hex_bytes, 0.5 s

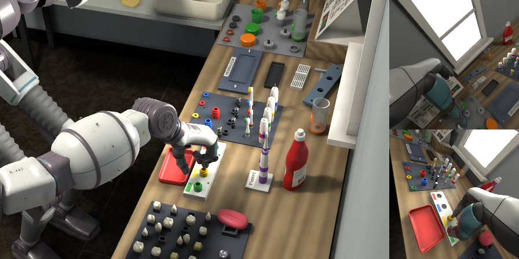R -17 1208 1157, -3 100 -1, 92 3 39, 18, tips 22 31 153, 23 85 155, 9 55 93. L 239 951 1745, 0 100 0, -83 0 55, 119, tips 21 13 152, 30 -130 154, 6 -130 154. Camera 1269, -1 68 73, 100 2 0

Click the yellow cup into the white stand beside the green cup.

7FE7DA89A800800800D9B8008008008008008008008008007FF801800800800800000800800800800800800800800800
